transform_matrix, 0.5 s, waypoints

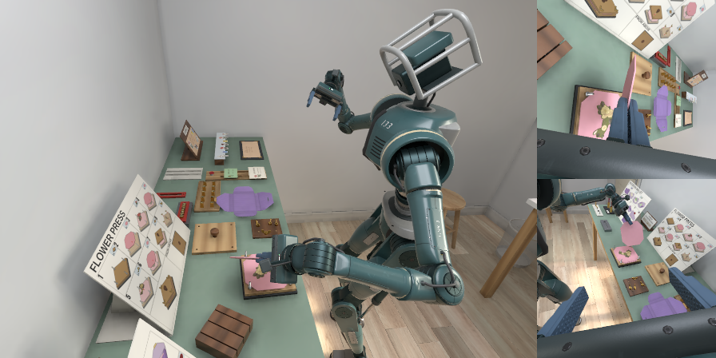R 337 -141 432, 11 87 -47, 92 9 39, 110. L 420 469 192, 69 -41 -60, 15 -73 67, 1. Base. Camera 300 993 754, 18 -84 -51, -97 -24 5
right matrix: -0.382 0.918 0.110 0.337 0.476 0.094 0.875 -0.141 0.792 0.386 -0.472 0.432; gripper: 0.110
left matrix: 0.708 0.154 0.689 0.420 0.554 -0.726 -0.407 0.469 0.437 0.670 -0.600 0.192; gripper: 0.001
base: 0.000 0.000 0.000

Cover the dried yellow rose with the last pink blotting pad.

right matrix: -0.382 0.918 0.110 0.337 0.476 0.093 0.874 -0.141 0.792 0.386 -0.472 0.432
left matrix: 0.656 0.201 0.727 0.401 0.709 -0.495 -0.503 0.411 0.259 0.846 -0.467 0.152; gripper: 0.000
